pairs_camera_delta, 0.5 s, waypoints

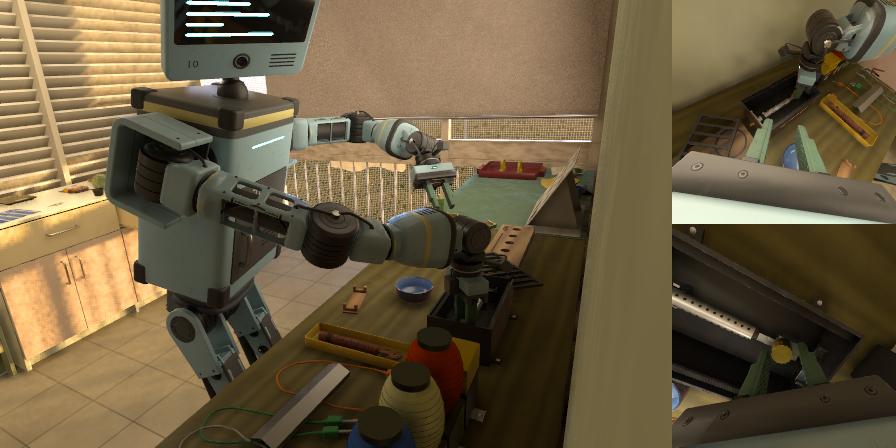R 291 218 992, 6 94 32, 18 31 -93, 38. L 286 -53 1172, 18 84 -51, -98 12 -14, 32. Base. Camera 609, -6 -95 -32

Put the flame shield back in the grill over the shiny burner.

R: position x=-1 y=-19 z=-6 rotation rx=-0.3 ry=-0.1 rz=-0.1 | L: position x=+1 y=+0 z=+1 | base forward=+0 left=+0 turn_left=+0.0
